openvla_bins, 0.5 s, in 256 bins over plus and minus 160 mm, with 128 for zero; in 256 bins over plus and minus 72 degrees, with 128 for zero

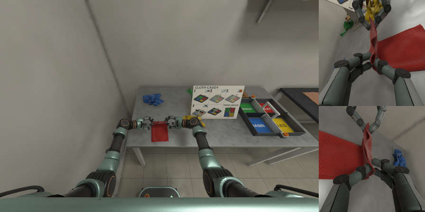R 59 123 836, -73 2 68, 0 -100 3, 0, tips 0 -8 145, 12 8 146, -12 7 146. L -58 129 831, 73 2 68, 0 100 -3, 0, tips 0 8 145, 12 -8 146, -12 -7 146. Base. Head 0 49. Camera 1610, 0 -66 -75

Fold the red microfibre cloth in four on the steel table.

128 176 123 145 127 128 0 128 128 128 128 128 128 128 128 128 128 176 123 144 128 128 0 128 128 128 128 128 128 128 128 128 128 128 128 128 128
